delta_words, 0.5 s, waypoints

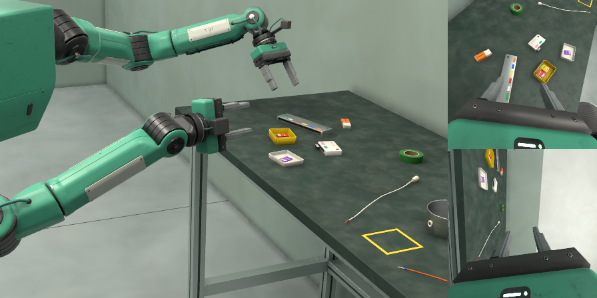R 59 502 1532, 77 2 63, -13 -98 18, 46. L 193 574 2089, 42 77 -48, -74 -1 -67, 80. Camera 1553, 1 35 94, 100 -3 0

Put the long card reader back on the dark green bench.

done
